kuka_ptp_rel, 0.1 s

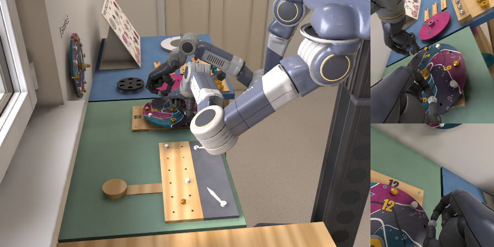R joints 26 18 -16 96 4 -77 1, 525 -292 45, 0 0 -100, 98 -18 0, 3, tips 18 34 106, 19 58 108, 7 45 63, -10 42 56, -22 41 51. L joints 8 57 -88 87 45 -55 21, 419 -138 47, 0 0 -100, -49 87 0, 3, tips 18 -34 106, 18 -58 107, 7 -45 62, -10 -43 56, -22 -41 51. Torso joints 596. Base. Camera 358 1080 760, 4 -85 -52, -100 -5 -1

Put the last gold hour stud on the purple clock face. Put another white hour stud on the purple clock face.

R: GRIP(0.5)
L: PTP_REL {A1 0.31, A2 -0.09, A3 -0.11, A4 0.42, A5 -0.14, A6 -0.14, A7 0.09}
L: GRIP(0.0)
